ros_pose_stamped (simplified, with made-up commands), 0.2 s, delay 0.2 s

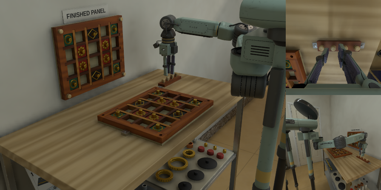R 724 -264 65, 0 1 -100, -1 -100 -1, 28. Base. Camera -95 995 548, 57 -73 -38, -79 -61 -3
pose: {position: {x: 0.7235, y: -0.2645, z: 0.0653}, orientation: {x: -1.000, y: 0.005, z: 0.001, w: 0.005}}
gripper: {position: 0.0285}
base: {forward: 0.0000, left: 0.0000, turn_left: 0.000}

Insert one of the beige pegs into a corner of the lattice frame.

pose: {position: {x: 0.7236, y: -0.2628, z: 0.0592}, orientation: {x: -1.000, y: 0.005, z: -0.001, w: 0.003}}
base: {forward: -0.0002, left: 0.0000, turn_left: 0.000}
